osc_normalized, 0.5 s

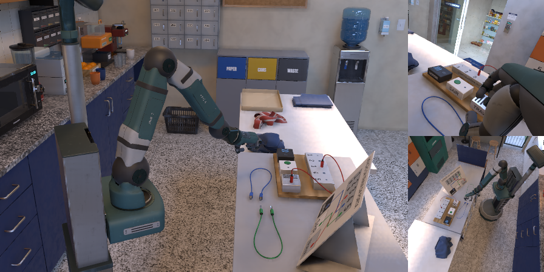R 576 165 186, 29 42 -86, 95 -21 22, 16, tips 17 25 107, 17 68 108, 6 43 74. Base. Camera -195 -1120 855, 38 84 -38, 91 -41 1

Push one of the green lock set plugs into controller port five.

[-0.082, -0.551, -0.474, 0.299, 0.047, -0.476, 0.67, 0.000, 0.000, 0.000, 0.000, 0.000, 0.000, 0.000, 0.000, 0.000, 0.000, 0.000, 0.000]
